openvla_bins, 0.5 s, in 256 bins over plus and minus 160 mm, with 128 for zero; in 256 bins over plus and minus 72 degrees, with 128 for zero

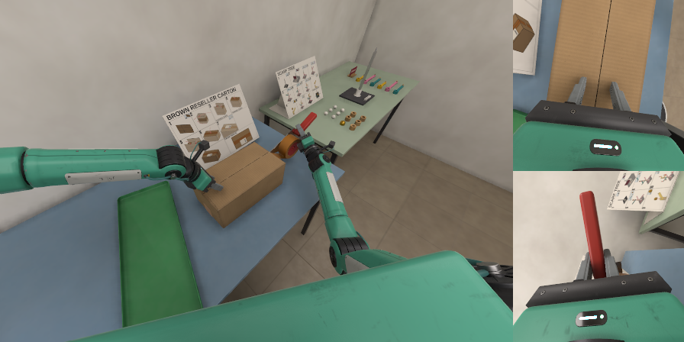R 202 -201 894, -32 -83 45, 36 34 87, 22. L -150 44 684, 38 32 87, 66 56 -49, 46. Base. Head -11 49. Camera 698, 0 -66 -75

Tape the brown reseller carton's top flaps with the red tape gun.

128 113 111 128 127 128 1 128 128 128 128 128 128 109 128 128 128 128 128
